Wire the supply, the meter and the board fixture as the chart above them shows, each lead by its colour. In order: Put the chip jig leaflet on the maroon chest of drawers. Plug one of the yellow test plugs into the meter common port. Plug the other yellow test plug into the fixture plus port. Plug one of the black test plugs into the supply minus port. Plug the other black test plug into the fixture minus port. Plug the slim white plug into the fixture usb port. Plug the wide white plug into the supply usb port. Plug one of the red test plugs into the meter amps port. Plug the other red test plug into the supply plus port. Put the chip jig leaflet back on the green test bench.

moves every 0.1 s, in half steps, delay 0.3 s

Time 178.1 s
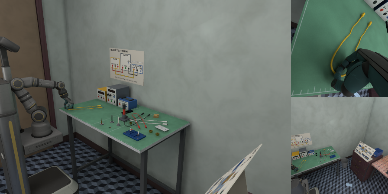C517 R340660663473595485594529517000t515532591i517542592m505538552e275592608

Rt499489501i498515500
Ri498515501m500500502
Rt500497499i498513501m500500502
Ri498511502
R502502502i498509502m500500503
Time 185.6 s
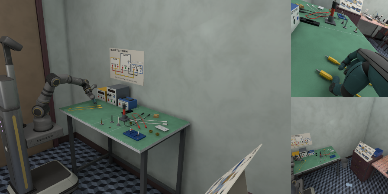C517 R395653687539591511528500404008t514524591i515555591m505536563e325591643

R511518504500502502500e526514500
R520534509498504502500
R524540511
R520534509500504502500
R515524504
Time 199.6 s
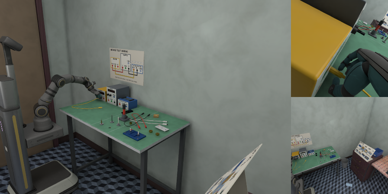C517 R394655727526593527573500431011t514522590i515554591m506536558e328597661

R488452472500504500500t500501500m500501502
R492434445500512500500
R500432417500520500500
R510448393502532498500
R515468383502540498500
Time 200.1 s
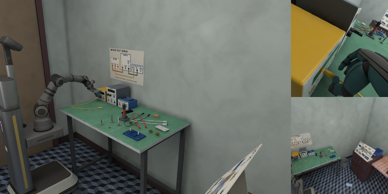C517 R392648723527593527571500430009t514524591i515555592m506537562e324594658

R516486378502546498500
R516498376502548500500
R516508376500548500500
R516522380500546500500
R516542394500538498500
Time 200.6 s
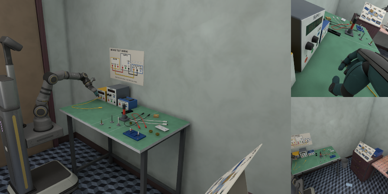C517 R395641698535592520548500412009t514524591i515555592m506537562e316588650

R516558419500528498500
R517560451500516500500
R517550477
R513530492
hold
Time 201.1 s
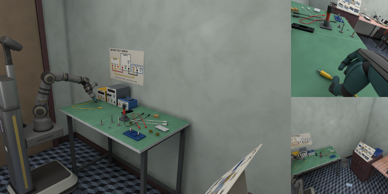C517 R399650677540591510524501403009t514524591i515555592m506537562e315587647

hold
hold
R511514504
R519528507498498500500
R524536509
R519532507
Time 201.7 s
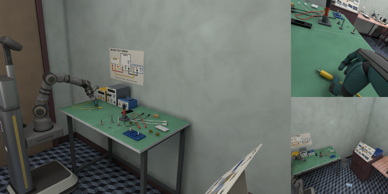C517 R400654676539591510523501403009t514524591i515555592m506537562e318588647

R513524504500498500500
R509516503
hold
hold
hold
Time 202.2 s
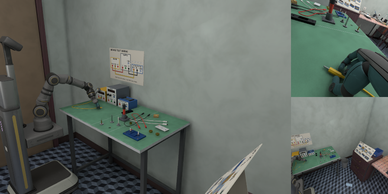C517 R404660677539592510524500403009t514524591i515555592m506537562e322590649

R502504500t500504500i500495500
hold
Ri500495500
Ri501495500
Ri501495500
Rt500497500i500499500
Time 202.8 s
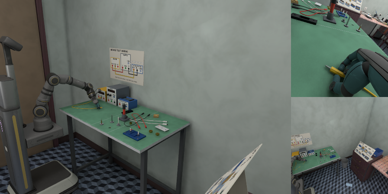C517 R404660677539591510525500403003t515527590i515550592m506537562e323590649

Rt500503498i500496497m500500499
Rt501509496i502492495m500500497
Rt501513494i502490493
Rm500500497
R502498500t501513494i500488493m500500497
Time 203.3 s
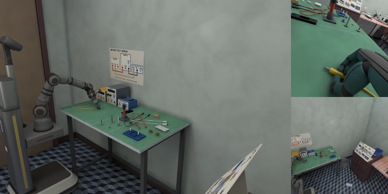C517 R404661677539592510525500403001t515528589i516546591m506537561e323591649

R502490500
R502478500m500500497
R500468500t502509496i500492496
R500462500t501505498i499495498m500500498
R500462500t502505498m500500498
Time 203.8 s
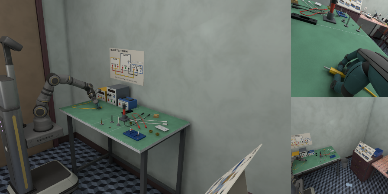C517 R405659677539592510525500403000t514529590i517546591m506537557e322590649

R500468500m500500498
Ri501495497m500500498
hold
hold
hold
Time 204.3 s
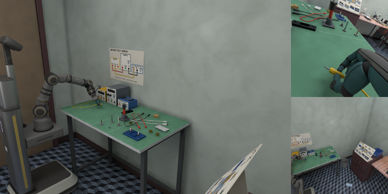C517 R404652677539592510525500403001t516528590i515546592m506537554e320589648

B500496500
B500483500
B500467500
B499454500
R504500497 B499450500
B500455500
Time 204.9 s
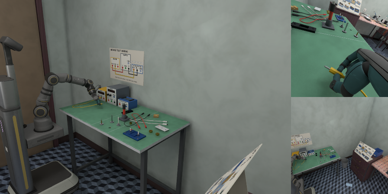C517 R409652674539592510525500403001t516528590i516546592m506537553e325589644

B500469500
B500486500
hold
hold
hold
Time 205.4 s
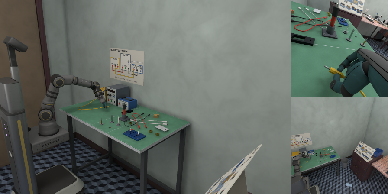C517 R423652660539592510525500403001t516528590i516546592m506537553e339589631

hold
R511486508507492503500
R523476519513482506500
R532476527524468513500
R537486531531458518500i501494497m500501500
R539496531536452521500t500507497i501493496
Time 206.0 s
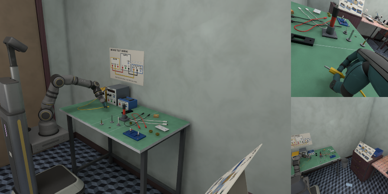C517 R423651662538592512527502404001t516528590i516546592m506537553e338589631

R539502529536448523500t501509496i502492495
R536516527532448525500t501510495i502490494
R534526525530452526500t501511494i502489493
R532530527521464521500t501512494i501488492
R530526526514476514500
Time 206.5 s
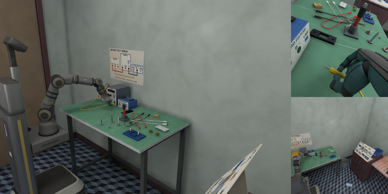C517 R430649669516589542553528420001t516529590i516546592m506538553e342590627

R519516519t502514494i502487492
hold
Rt501512494i502489493
R500500502502500500500t501507497i502492496m500500499
Rt500505498i501494497
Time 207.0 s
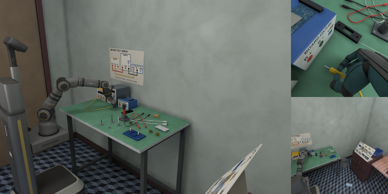C517 R436654675494584554564544437000t516529590i516546591m506538553e351595626

hold
Rt500506497i500493496
R509500509
R519500521
R527502528
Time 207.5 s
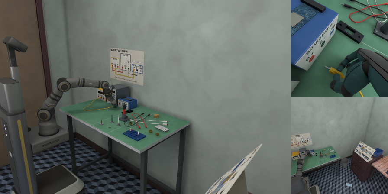C517 R436654675494584554564545438001t515529591i515546592m506538552e351595626

R524502527t501507497
R519500519t501508496i502492495
R512500514t501509496
R510498511t501506497i501493496
R507498509
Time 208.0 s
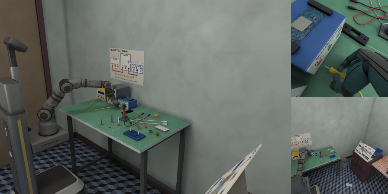C517 R440654679494584554564545438001t515529590i516546592m506538552e356599629

hold
R503498504
hold
Rt501508497
Rt501509496i501491495
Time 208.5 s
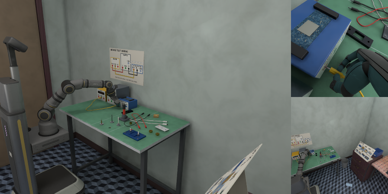C517 R441654681494584554564545438001t515529590i516546592m506538552e357600630

Rt502511495i502490494m500500501
R505500505t502513493i502488492
R508500511t502509496i502492496
R512500514
R513500516t502510495i501490494
R513498516t502512494i500488492
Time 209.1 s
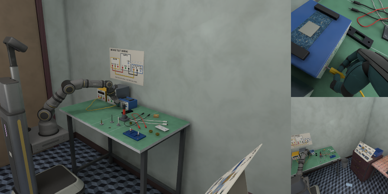C517 R442654682495584554564545438000t515529590i516546592m506538553e358601631

R513498518t503513494i500487491
Rt504514493i501485490
R508500511t505515492i502485489
hold
Ri503485490
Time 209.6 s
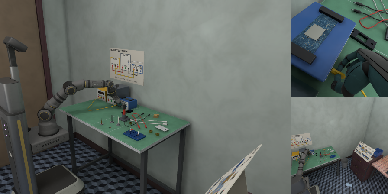C517 R444654684494584554564545438000t513529590i516546592m506538553e360604633

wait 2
R503500506
R502500502
R500500500
R500500498
hold
R500500500
hold
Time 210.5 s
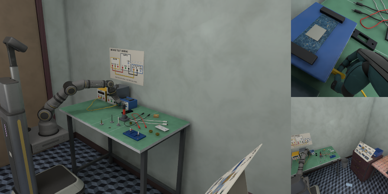C517 R444654684495584555564545438000t514529590i516546592m506538553e360603633

hold
Rt504514493i503487492
Rt502507497i501494496
Rt500499500i501500500
Ri500501500
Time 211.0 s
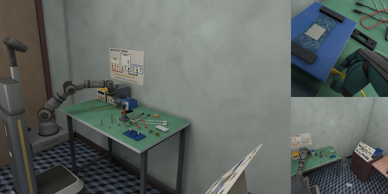C517 R444654684495584555565545438000t515529590i516546592m506538553e360603632

Rt500498500i500501500
Rt500498500i499502500
Rt500496500i500503499
Rt500495500i499507499m500499504
Rt500497501m500500505
Rt500501500i499503500m500500505
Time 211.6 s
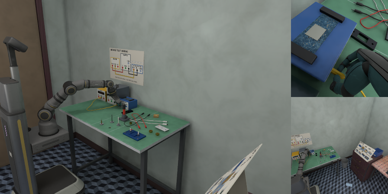C517 R444654684494584554564545438004t514526590i515549592m506538553e360603633

Rm500500505
R498486486t500501500
R493468469m499499503
R476458447
R455462432e444450454
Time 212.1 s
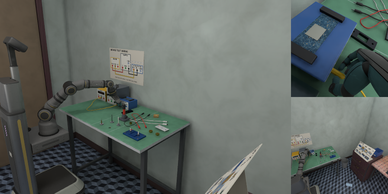C517 R444654684494584554564545438009t514524590i515554591m506537560e360603632

R455474442m500500501
hold
R490496489
hold
hold
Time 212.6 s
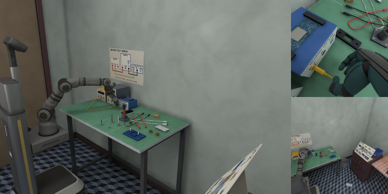C517 R437647672495584555565544438008t514524591i515554591m505536562e350595625

hold
B500495500
B501485500
B503472500
B505459500
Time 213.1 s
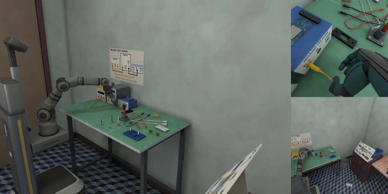C517 R437647672495584554565544438008t514524591i515554591m505536562e351595625

B506448500
B506440500
B506435501
B506434501
B507435500
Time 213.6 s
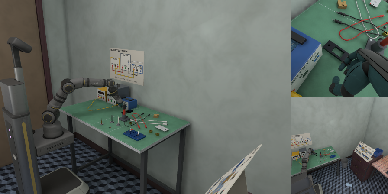C517 R454647659495584554564545438008t514524591i515554591m505536562e368595612

B506439500
B506446500
B504456500
B503469500
B502483500
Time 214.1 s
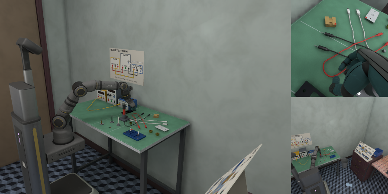C517 R480647640494584555564545438008t514524591i515554591m505536562e394595593

hold
hold
hold
hold
hold
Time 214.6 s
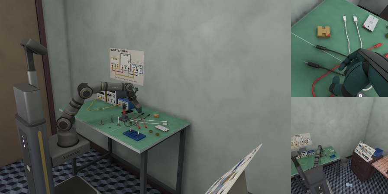C517 R487647635494584554565545438008t514524591i515554591m505536562e401595588

R500494500
R500482500e500482500
R500464500e500464500
R500448500e500450500
R500442500e500448500
R500446500e500450500
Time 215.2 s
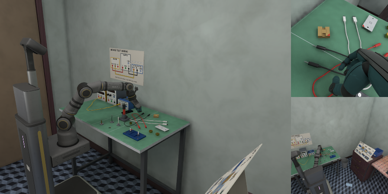C517 R487644635494584554565545438008t514524591i515554591m505536562e401592588

R502462500e502456500
hold
hold
hold
hold
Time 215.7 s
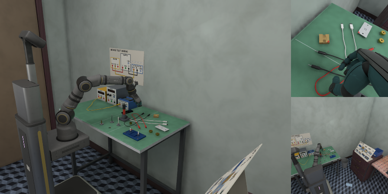C517 R487634635494584554565545438008t514524591i515554591m505536562e401582588

hold
R491508518495506497500
R481520535491516491500
R472526553481528483500
R470526557474540476500
R472528557468548475500
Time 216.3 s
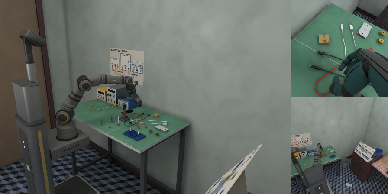C517 R486635636496584554564543436008t514524591i515554591m505536562e400582590

R475532550464550475500
R480544541462550477500
R484554531463544479500
R491558520472532486500
R496552511483520492500
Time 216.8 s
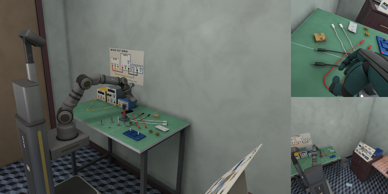C517 R481642647524592531545518413008t514524591i515554591m505536562e400585603

R499534504493510497500
hold
hold
hold
R501516494
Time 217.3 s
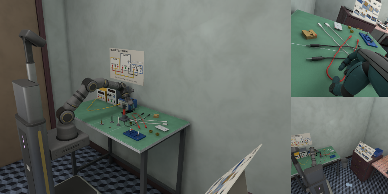C517 R480653650536593510528500404008t514524591i515554591m505536562e403592612

R503532491
R503540491
R501534494
R502524498
R502516498
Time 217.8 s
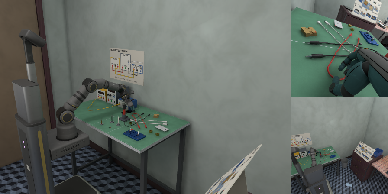C517 R480657649536593510528500404008t514524591i515554591m505536562e404592613

R500510500
R500504500
hold
hold
Rt500504500i501495500
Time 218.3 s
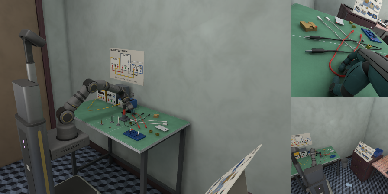C517 R480660649536593511528500404008t515524590i515554591m505536562e404593613

hold
hold
Ri500495500
Rt500502500
Ri500496500
Rt500503500i501496500
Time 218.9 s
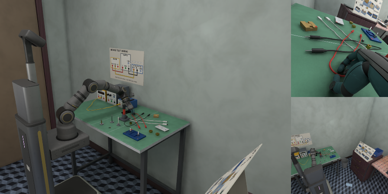C517 R480660649536593511528500404002t515528590i516549591m505536562e404593613

Rt499504500i500496500
hold
Rt499504500i500498500
Ri501496499
Rt500504500
Rt499500500i500497499
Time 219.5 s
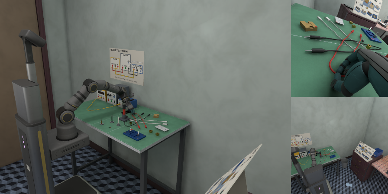C517 R480660649536593511528500404000t515532590i516544592m505536562e404593613

Rt500503498i500496497m500500499
Rt500507496i501493495m500500497
Rt501510495i502490494
R500494500i502491494m500500497
R502476500m500500497
R503450493
R506422483499500504500t500507497i501493496m500500497e492480477
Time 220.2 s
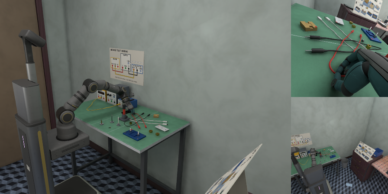C517 R480660649536593511528500404000t515532590i516543592m505537560e404593613

R508402471503500506500t500505498i501495497
R512390460509500507500m500500497
R513386454515498504500
R515386451517498504500m500501498
R515386449517498504500
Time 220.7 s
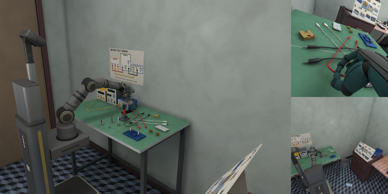C517 R481647646534593511528502404000t516532591i517543592m505537556e402588608

R517388449519498503500
R516390445518496499500
R518392443520496497500
R517392439519496493500
R518396435519498491500
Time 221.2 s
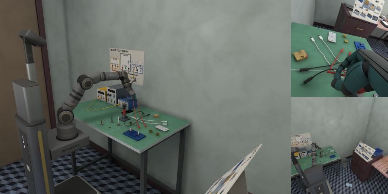C517 R484622635531592524529515405000t515532591i516543592m505538553e397582600

R518398433521498489500
R520400428520498487500
R522402428520498485500
R522406428520500483500
R521416436516500485500
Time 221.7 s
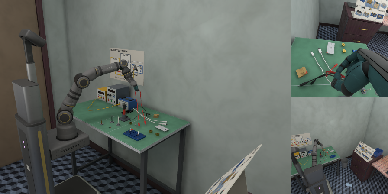C517 R488599622535585538533527409000t515532591i516543592m505538553e395579593

R516430447511500490500
R511452464
R507474481t500506497i501494496
Rt500507496i501493495
Rt501508496i502492495
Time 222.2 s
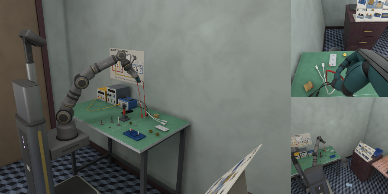C517 R492580608543576548536534413000t515532591i516543592m505538553e398580590

Rt500509495i501491494m500500499
Rt500510495i500491494
Rt501510494i502490493
R500500500
hold
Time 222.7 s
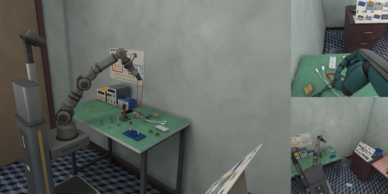C517 R493578607543576548536534413000t515532591i516543592m505538553e400581590

hold
hold
hold
hold
hold
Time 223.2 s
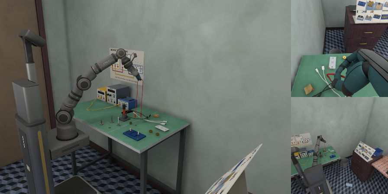C517 R493578607543576548536534413000t514533591i516543592m505538552e400581590

hold
hold
hold
hold
hold
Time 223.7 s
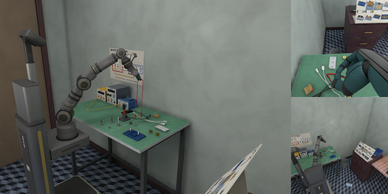C517 R493578607543576548536534413000t514533591i516543592m505538552e400581590

hold
hold
hold
hold
hold
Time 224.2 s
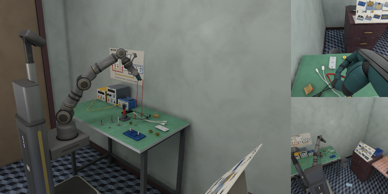C517 R493578607543576548536534413000t514533591i516543592m505538552e400581590

hold
hold
hold
hold
hold
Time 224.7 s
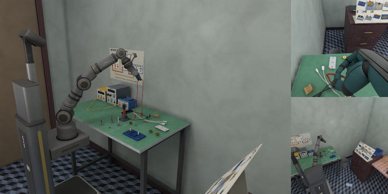C517 R493578607543576548536534413000t514533591i516543592m505538552e400581590

hold
R497498505490482489500
R492500511481466479500
R488498512471452470500
R488500512469448466500
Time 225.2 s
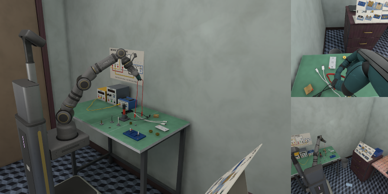C517 R493578607543576548538533414000t514533591i516543592m505538552e398581589

R491500509469444466500
R493500507468444464500
R495500505468444464500
R495500507468444464500
R495500507471444466500
